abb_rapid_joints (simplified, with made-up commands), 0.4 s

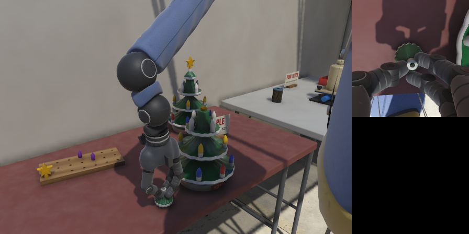R joints 84 26 -125 116 -69 -23 -73, 555 -153 795, 5 -18 -98, -30 -94 16, 1, tips 0 -14 175, 15 15 179, -15 4 175. Torso joints 839. Base. Camera 157 336 1268, 55 -75 -37, -81 -59 0
MoveAbsJ [84.2,25.6,-124.6,115.5,-68.7,-23.5,-73.1], v10, fine, tool0;
g_MoveTo 0.6;
Set_thumb [0.0,-13.7,175.3];
Set_index [15.2,14.9,178.5];
Set_middle [-15.2,3.9,175.0];
Set_torso [839.1];
Set_base [0.0,0.0,0.0];

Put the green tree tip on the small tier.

MoveAbsJ [87.1,25.8,-124.1,118.4,-70.2,-21.3,-71.0], v80, fine, tool0;
g_MoveTo 0.0;
Set_thumb [0.0,-7.1,172.5];
Set_index [15.2,4.4,174.7];
Set_middle [-15.2,4.0,175.3];
Set_torso [837.1];
